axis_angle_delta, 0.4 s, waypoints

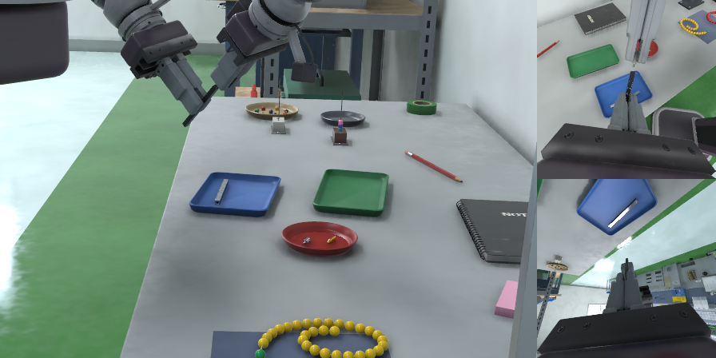R 467 -80 982, 10 71 -70, -99 1 -13, 5. L 473 -19 936, 10 -71 -70, -99 0 -14, 6. Camera -375 -872 1201, 73 61 -30, 65 -76 3

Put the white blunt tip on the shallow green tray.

right position: 1.3 -2.7 0.3; rotation: -0.21 0.64 -0.74 14.5; gripper: 0.0
left position: -0.7 0.1 0.4; rotation: -0.07 0.69 0.72 11.1; gripper: 0.0
